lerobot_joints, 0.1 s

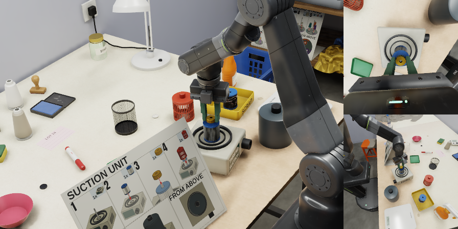R joints 8 35 91 0 54 62, 518 -128 155, 0 -1 -100, -94 -35 0, 29. Torso joints 421. Camera -373 1040 1157, 56 -62 -56, -78 -63 -8
{"j1.pos": 7.6, "j2.pos": 35.2, "j3.pos": 90.9, "j4.pos": -0.4, "j5.pos": 53.8, "j6.pos": 62.3, "grip.pos": 26, "t1.pos": 420.9}

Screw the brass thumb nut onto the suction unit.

{"j1.pos": 7.7, "j2.pos": 35.2, "j3.pos": 90.9, "j4.pos": 0.0, "j5.pos": 53.8, "j6.pos": 89.5, "grip.pos": 0, "t1.pos": 420.8}
